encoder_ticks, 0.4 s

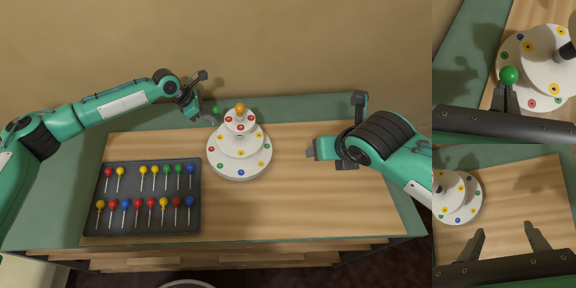R joints 121 57 -119 113 89 -60 36, 612 -277 242, 41 14 -90, 33 -94 0, 70. L joints 77 29 -81 73 96 -57 -24, 747 72 104, 19 -55 -81, -89 -44 8, 2. Torso joints 608. Base. Camera 246 -153 763, 51 22 -83, 31 -95 -7
3425,2701,697,3334,3058,1363,2458,70,2921,2379,1123,2882,3145,1395,1773,2,608,0,0,2048

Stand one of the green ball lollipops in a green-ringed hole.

3425,2702,697,3334,3058,1363,2458,70,2865,2268,1227,2672,3275,1357,1443,0,608,0,0,2048
